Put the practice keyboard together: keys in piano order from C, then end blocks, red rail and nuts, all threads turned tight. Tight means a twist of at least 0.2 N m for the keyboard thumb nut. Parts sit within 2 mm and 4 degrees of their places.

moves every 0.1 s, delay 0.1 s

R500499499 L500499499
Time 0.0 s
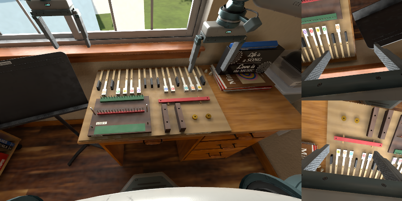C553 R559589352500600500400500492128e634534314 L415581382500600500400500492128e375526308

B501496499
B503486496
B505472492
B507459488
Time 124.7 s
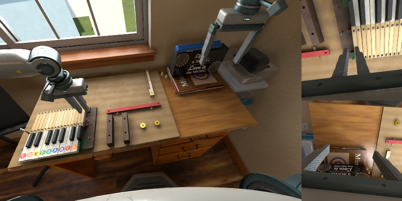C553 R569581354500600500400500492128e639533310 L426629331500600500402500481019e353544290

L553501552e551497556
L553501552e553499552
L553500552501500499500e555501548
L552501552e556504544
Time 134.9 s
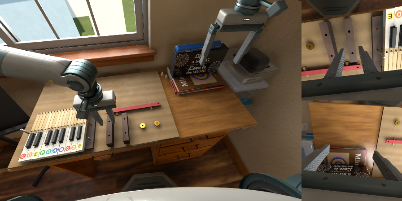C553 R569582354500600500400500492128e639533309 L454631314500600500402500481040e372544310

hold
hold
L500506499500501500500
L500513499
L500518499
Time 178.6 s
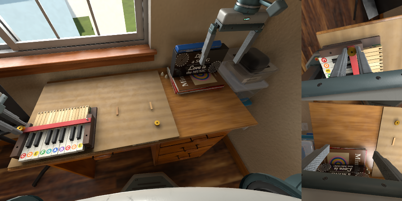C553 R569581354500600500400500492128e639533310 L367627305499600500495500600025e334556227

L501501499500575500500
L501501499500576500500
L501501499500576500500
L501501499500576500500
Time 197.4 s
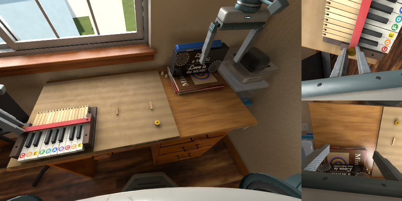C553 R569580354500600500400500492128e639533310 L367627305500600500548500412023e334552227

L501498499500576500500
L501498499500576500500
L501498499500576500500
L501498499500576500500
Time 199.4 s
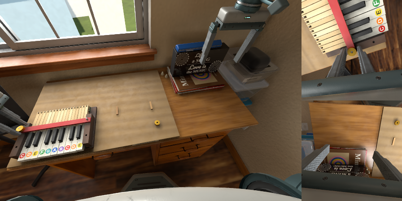C553 R569580354500600500400500492128e639533310 L367627305500600500508500400032e334552227

L501499499501424500500
L501499499501425500500
L500499499500425500500
L500499499500424500500
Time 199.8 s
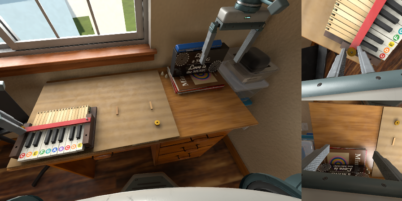C553 R569580354500600500400500492128e639533310 L367627305500600501580500440032e334552226

L500499499500424500500
L500499499500424500500
L501499499500424500500
L501499499500424500500
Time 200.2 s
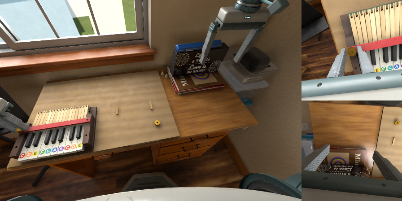C553 R569580354500600500400500492128e639533310 L367627305500600500598500521032e334552226

L501499499500424500500
L500499499500425500500
L500499499500425500500
L500499499500425500500
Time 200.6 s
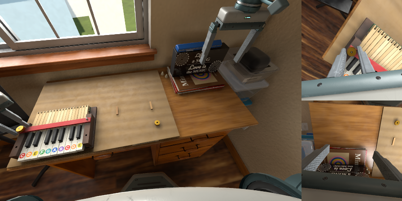C553 R569580354500600500400500492128e639533310 L367627305500600500558500582032e334552227

L501499499500424500500
L501499499500424500500
L501499499500424500500
L501499499500446500484
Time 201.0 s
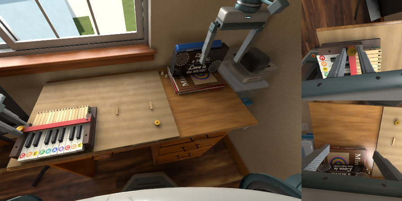C553 R569580354500600500400500492128e639533310 L367627305500600500467500594032e334552227

L501499499500490500500
L501499499500533500500
L500499499500561500500
L500499499500572500500
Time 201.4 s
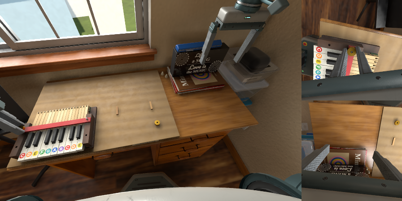C553 R569580354500600500400500492128e639533310 L367627305500600500457500590025e334552227

L500499499500575501500
L500499499500575501500
L500499499500576500500
L500499500500576500500
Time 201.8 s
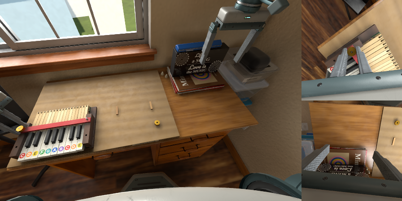C553 R569580354500600500400500492128e639533310 L367627305500600500538500593025e334552227

L500499500500576500500e499505501
L500499500501576500500
L500499500501576500500
L501499500501576500500
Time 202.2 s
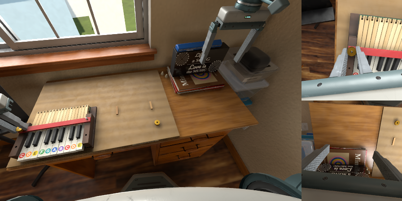C553 R569580354500600500400500492128e639532310 L367627305500600500595500532025e334552227

L501499500501575500500
L501499500500575500500
L501499500500568500500
L501498500500559500500
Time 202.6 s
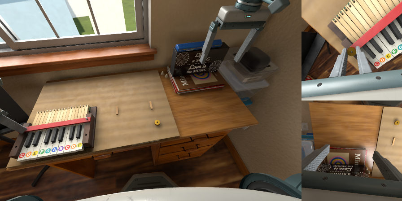C553 R569580354500600500400500492128e639532310 L367627305500600500587500451025e334551227

L501498500500550500500
L501498499500545500500
L501498499500543500500
L501498499500543500500
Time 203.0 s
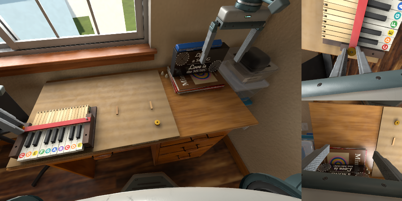C553 R569580354500600500400500492128e639532310 L367627305500600500546500411025e334552227

L501498499500543500500
L501498499500543500500
L501498499500543500500
L501498499500542500500
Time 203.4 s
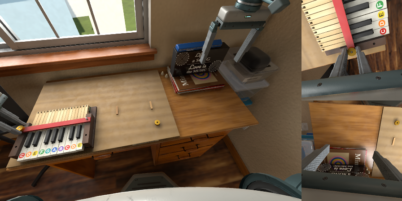C553 R569580354500600500400500492128e639532310 L367627305500600500500500400025e335551227

L501498499500542500500
L501498499500542500500
L501498499500543500500
L501498499500542500500
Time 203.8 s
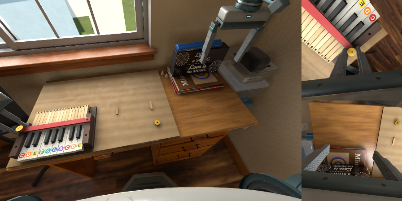C553 R569580354500600500400500492128e639532310 L367627305500600500454500411025e335551227

L501498499500533500500
L501498499500520500500
hold
hold
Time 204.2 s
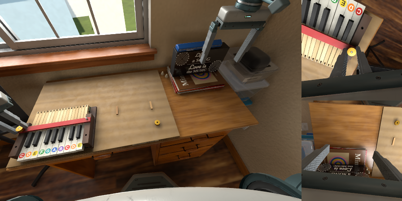C553 R569580354500600500400500492128e639532310 L367627305500600500427500432025e334552227

hold
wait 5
L501497499500514500500
L501497499500527500500
L501497499500537500500
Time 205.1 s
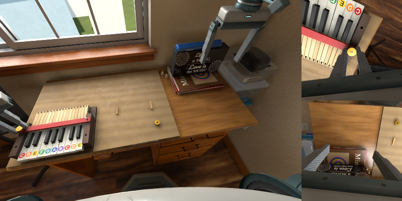C553 R569580354500600500400500492128e639532310 L367627305500600500424500435025e334552227

L501497499500541500500
L501497499500542500500
L501497499500543500500
L501497499500543500500
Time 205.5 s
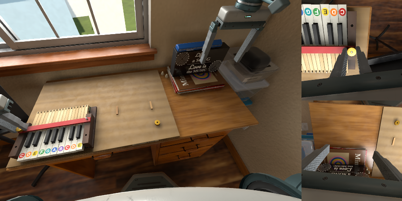C553 R569580354500600500400500492128e639532310 L367627305500600500404500473025e335552227

L501498499500539500500
L501498499500521500500
L501498499500501500490
L501498499500486500500
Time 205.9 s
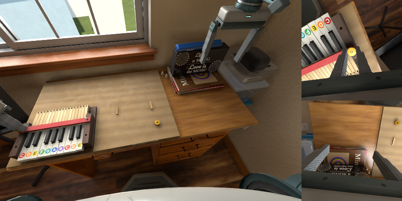C553 R569580354500600500400500492128e639532310 L367626305500600500401500514024e334552227

L501499499500501500500
hold
hold
hold
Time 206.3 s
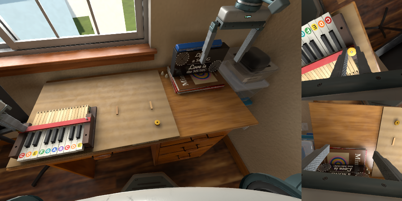C553 R569580354500600500400500492128e639532310 L367626305500600499401500512023e334552227

hold
L501499499500501500510
L501499499500501500509
hold
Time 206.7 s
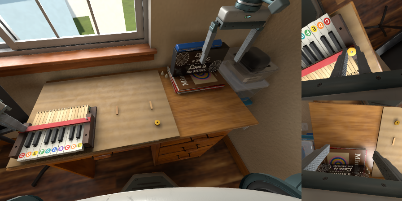C553 R569580354500600500400500492128e639532310 L367626305500600499401500514033e334552227

hold
L500499499500491500500
L500499499500471500500
L500499499500450500500
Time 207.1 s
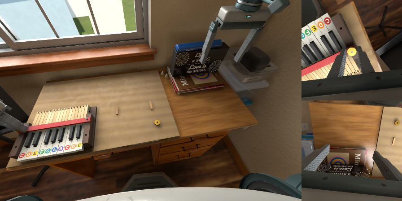C553 R569580354500600500400500492128e639532310 L367626305500600499401500510032e334552227

L501499499500437500500
L501499499500431500500
L501499499500429500500
L500499499500429500500
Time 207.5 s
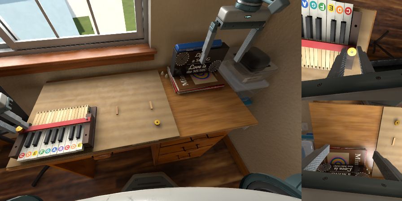C553 R569580354500600500400500492128e639532310 L367626305501600499416500445032e334552227

L500499499500431500500
L500499499500440500481
L501499499500460500500
hold
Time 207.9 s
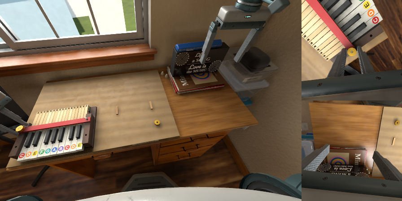C553 R569580354500600500400500492128e639532310 L367626305501600500475500403032e334551227

hold
hold
hold
hold
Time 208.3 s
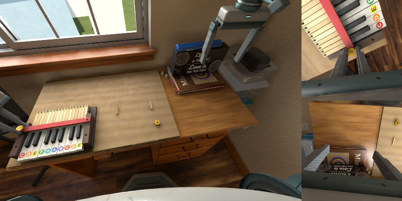C553 R569580354500600500400500492128e639532310 L367626305501600500485500401023e334551227

hold
L501499499501504500500
L501499499501513500500
L501499499501519500500
L501499499501516500500
hold
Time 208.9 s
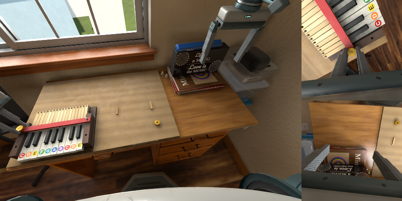C553 R569580354500600500400500492128e639532310 L367626305501600500476500403023e334551227

hold
hold
hold
hold
hold
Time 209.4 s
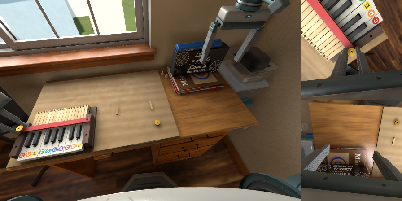C553 R569580354500600500400500492128e639532310 L367626305501600500469500405023e334551226

L500499500
hold
L500500500500501500500
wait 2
L500500500500509500500
L500500500500516500500
L500500500500516500500
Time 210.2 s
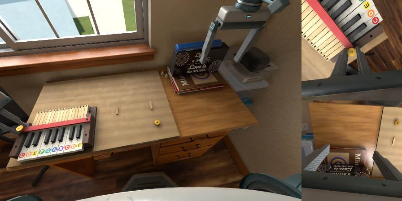C553 R569580354500600500400500492128e638532310 L367627305501600500468500405023e334551227

hold
hold
hold
hold
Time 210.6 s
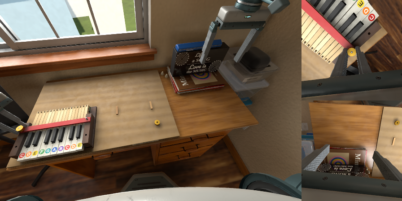C553 R569580354500600500400500492128e638532310 L367627305501600500456500410023e334552227

L500499499500500500500
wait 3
L500499499500500500511
hold
hold
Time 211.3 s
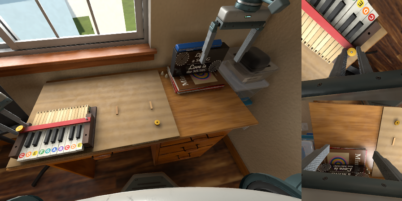C553 R569580354500600500400500492128e639532310 L367626305501600499456500410035e334551227

L501499499
hold
L503492499501501501500
L506483500
L516480501501497501500
L530484503500492500506
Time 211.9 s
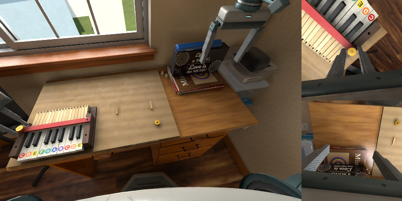C553 R569580354500600500400500492128e639532310 L368625305501600500456500410034e334551227

L546491505500485500500
L559497506500481500500
L567500506500479500500e512567559
L570501507500478500500e516554566
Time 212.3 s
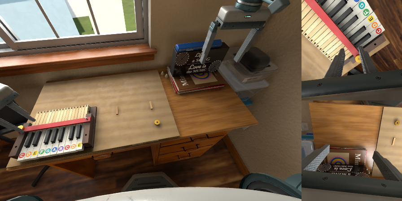C553 R569580354500600500400500492128e639532310 L380621306500600500468500405040e335564235

L571501507500478500500e519536570
L572500507500477500500e521521572
L572500506500477500500e524509574
L572500506500477500500e527500575
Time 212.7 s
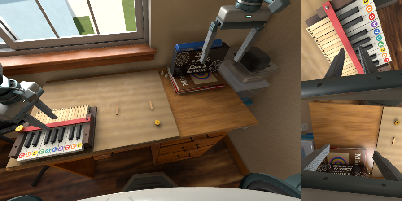C553 R569580354500600500400500492128e639532310 L403622309500600500492500400040e340579257

L571501506500477499500e531491574
L571501506500477499500e536485574
L571501506500477499500e540479573
L571501506500478499500e547479572
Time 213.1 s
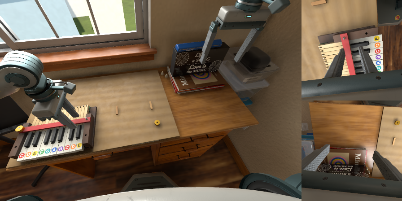C553 R569580354500600500400500492128e638532309 L426622311500600500518500402040e350577281

L571501506500478499500e551476569
L570501506500477499500e558480565
L570501506500477500500
L570501506500477499500e568492555
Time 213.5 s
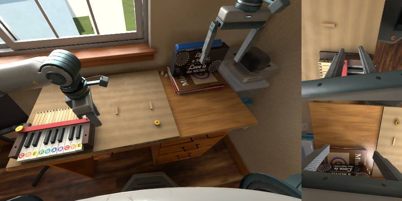C553 R569580354500600500400500492128e638532309 L449623313500600500541500409040e366570305

L571501506501477499500e569487550
L571501506501477499500e569488544
L570501506501477499500
L570501506500478499500
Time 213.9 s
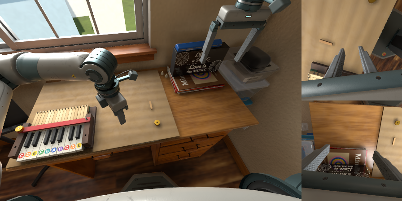C553 R569580354500600500400500492128e638532309 L472623316499600500563501423040e389566322

L570501506500478499500
L569501506500478499500
L561503505501479499500
L550505504501482499500
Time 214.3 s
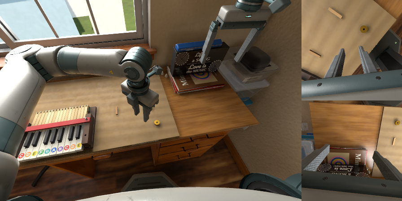C553 R569580354500600500400500492128e638532309 L494624318499600500581501441040e412566332

L534515502501488499500
L521525501
L510532500
L504532500
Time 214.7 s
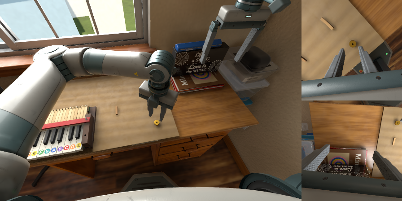C553 R569580354500600500400500492128e638532309 L507627319499600500589501454040e426569335

L501523499
L500513499
L499504499
hold
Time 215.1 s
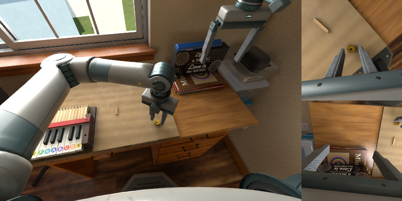C553 R569580354500600500400500492128e638532309 L510637319500600500589501455040e427575334

hold
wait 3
L498499499
hold
hold
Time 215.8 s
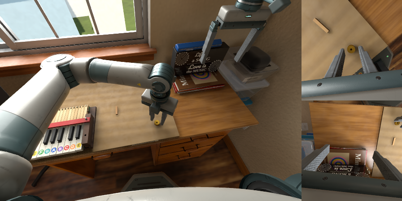C553 R569580354500600500400500492128e638532309 L509637319500600501589501455040e426575334

L498499499
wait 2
Re500496501 L499505499
L499511499499500500500
L499516499
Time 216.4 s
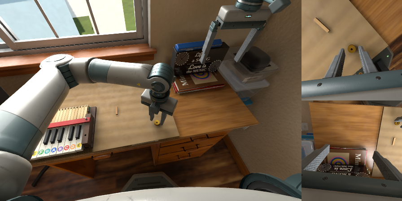C553 R569580354500600500400500492128e638532309 L509637320500600501589501455040e426576333

L499517499
L499512500
hold
hold
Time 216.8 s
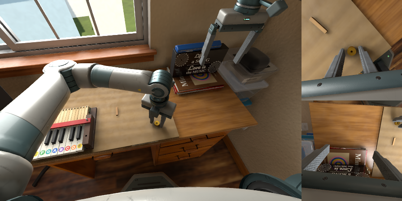C553 R569582354500600500400500492128e638533309 L509644320500600499589500455040e425580332

L499500499500500500474
hold
hold
hold
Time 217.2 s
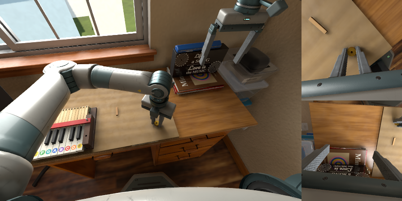C553 R569581354500600500400500492128e638533309 L509645320500600499589500455025e425581332

L499498499
L499489499
L500477499
L500459499
L499446498500499500500
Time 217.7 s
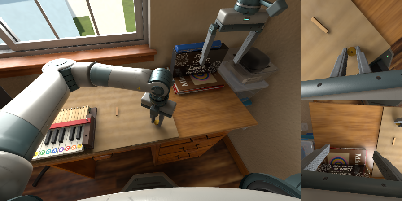C553 R569581354500600500400500492128e638533309 L509641320500600499589500455025e425579333

L493443498500497500500
L486450497500494500500
L476466498500488500500
L469481498500483500500
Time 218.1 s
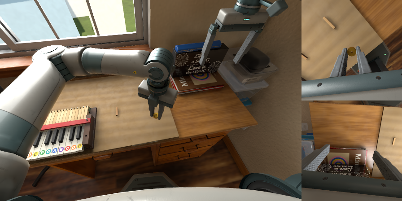C553 R569581354500600500400500492128e638533309 L507626319500600500591500458025e425569334

L463492497500478500500
L460497497500476501500
L458498497500476501500
L457499497500476501500
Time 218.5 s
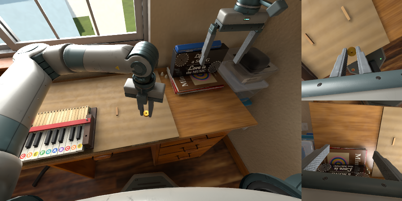C553 R569581354500600500400500492128e638533309 L495621319500600500598500482025e414566332

L456499497500476500500
L456499497500475500500
L456499497500475500500
L456499497500476500500
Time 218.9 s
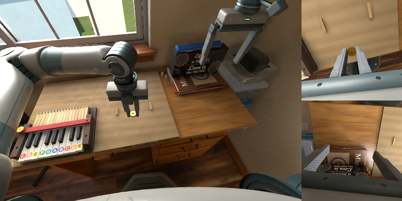C553 R569581354500600500400500492128e638533309 L481621318500600500600500509025e400566328

L456499497500476501500
L456499497500476501500e457498475
L457499497500476501500e458496474
L457499497500476500500e456497470
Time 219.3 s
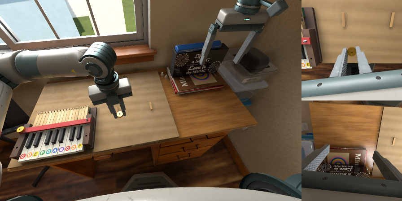C553 R569581354500600500400500492128e639533309 L469621318500600500595500533025e386566320

L457499497500475500500e457498468
L456499496500475500500e459497466
L456499496500475501500
L457499497500476501500
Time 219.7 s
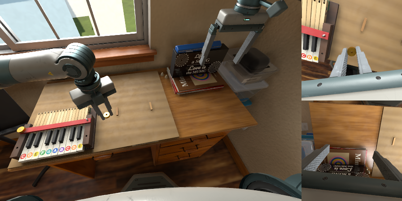C553 R569582354500600500400500492128e639533309 L453621317500600500580500560025e372565310

L457499497500476500500
L458499497500476500500
L462499497500477500500
L469500498500479501500
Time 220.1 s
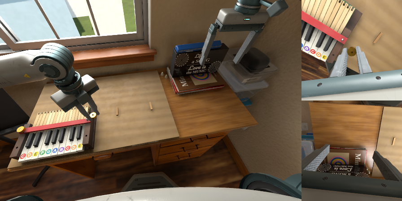C553 R569581354500600500400500492128e639533309 L440621317500600500560500580025e359564298

L477506498500486501500
L484512499
L490511499
hold
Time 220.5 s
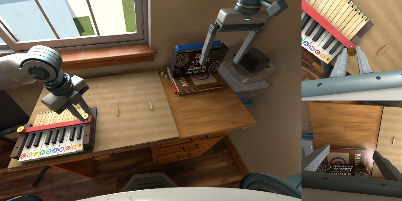C553 R569581354500600500400500492128e639533309 L432623316499600499547501588025e353565290

hold
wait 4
L501500498
hold
hold
